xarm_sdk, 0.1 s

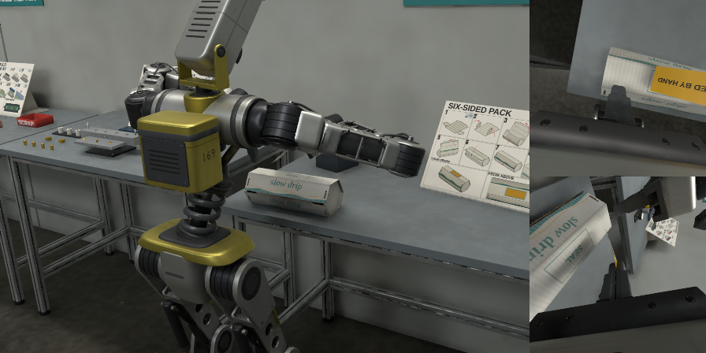R 426 -12 1004, 37 81 -46, -2 50 86, 0. L 393 116 958, 33 0 -94, 2 -100 0, 0. Base. Camera -1103 -961 1545, 77 54 -33, 55 -83 -6
right.set_servo_cartesian([426.1, -11.9, 1003.6, 118.1, 11.3, 161.6])
right.set_gripper_position(0)
left.set_servo_cartesian([392.8, 116.1, 958.3, 179.7, -19.4, 1.4])
left.set_gripper_position(0)
base.move(0.0, 0.0, 0.0)

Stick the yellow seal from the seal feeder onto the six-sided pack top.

right.set_servo_cartesian([422.6, -4.7, 1001.6, 118.1, 11.3, 161.6])
left.set_servo_cartesian([392.6, 116.3, 958.4, 179.7, -19.4, 1.4])
base.move(0.1, 0.0, 0.0)
